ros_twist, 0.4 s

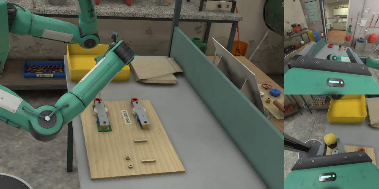R 530 171 1046, -46 63 -62, 81 59 -1, 33. L 521 144 1378, 68 -73 -7, -73 -65 -22, 110. Camera 788 -1147 1665, -5 88 -48, 99 12 11

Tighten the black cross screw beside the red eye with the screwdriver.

right_twist: {linear: {x: -0.001, y: 0.001, z: -0.006}, angular: {x: 0.01, y: 0.01, z: -0.29}}
right_gripper: {position: 0.023}
left_twist: {linear: {x: 0.000, y: 0.000, z: 0.000}, angular: {x: 0.00, y: 0.00, z: 0.00}}
left_gripper: {position: 0.110}
